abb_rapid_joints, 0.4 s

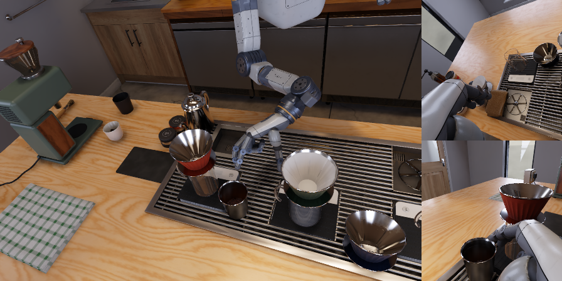R joints 18 12 -7 84 -49 -92 124, 482 -398 130, 50 -44 -75, -44 -87 22, 94, tips 15 -8 124, 24 102 125, 6 102 125, -10 41 66, -21 39 59. L joints 114 13 -79 109 -100 102 -87, 381 -43 418, 0 0 -100, -100 0 0, 96, tips 15 12 123, 21 -106 124, 4 -106 125, -13 -107 122, -28 -104 102. Torso joints 818. Camera 913 -586 702, -71 14 -69, 38 90 -20
T_ROB_R: MoveAbsJ [18.3,12.0,-7.0,83.9,-48.6,-92.4,124.4], vmax, fine, tool0;
T_ROB_R: g_MoveTo 94.4;
T_ROB_R: Set_thumb [14.9,-7.8,124.2];
T_ROB_R: Set_index [23.8,101.5,125.4];
T_ROB_R: Set_middle [6.2,101.7,125.1];
T_ROB_R: Set_ring [-10.3,40.8,65.8];
T_ROB_R: Set_little [-21.1,38.7,59.4];
T_ROB_L: MoveAbsJ [113.8,13.2,-78.8,108.9,-99.7,101.7,-86.6], vmax, fine, tool0;
T_ROB_L: g_MoveTo 96.0;
T_ROB_L: Set_thumb [15.0,12.0,123.1];
T_ROB_L: Set_index [21.1,-105.6,124.2];
T_ROB_L: Set_middle [4.0,-106.2,125.3];
T_ROB_L: Set_ring [-12.6,-106.9,121.5];
T_ROB_L: Set_little [-28.2,-104.4,102.2];
Set_torso [817.8];

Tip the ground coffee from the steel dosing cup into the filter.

T_ROB_R: MoveAbsJ [19.8,11.3,-2.6,75.3,-47.3,-92.7,141.3], vmax, fine, tool0;
T_ROB_R: g_MoveTo 94.0;
T_ROB_R: Set_thumb [15.0,-7.4,124.5];
T_ROB_R: Set_index [23.7,101.5,125.5];
T_ROB_R: Set_middle [6.1,100.9,125.9];
T_ROB_R: Set_ring [-10.3,40.8,65.6];
T_ROB_R: Set_little [-20.7,38.7,59.4];
T_ROB_L: MoveAbsJ [113.8,13.2,-78.8,108.9,-99.8,101.6,-86.5], vmax, fine, tool0;
